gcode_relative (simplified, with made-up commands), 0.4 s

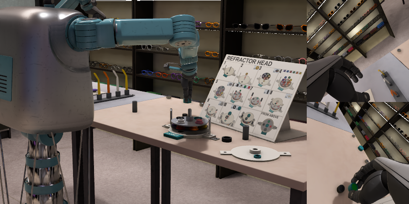R 578 -204 946, 0 1 -100, 83 55 0, 15, tips 15 31 124, 24 61 126, 6 60 125. L 550 347 1195, 0 0 -100, -98 -18 0, 36, tips 15 -21 125, 24 -72 125, 6 -73 125. Base. Camera -882 -1486 1340, 69 70 -21, 71 -70 0

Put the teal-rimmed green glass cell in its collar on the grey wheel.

T1 G91 G1 X-55.3 Y-77.6 Z24.0 A-0.2 B0.2 C2.8 S0.0
T2 G91 G1 X0.0 Y0.0 Z0.0 A0.0 B0.0 C0.0 S36.5
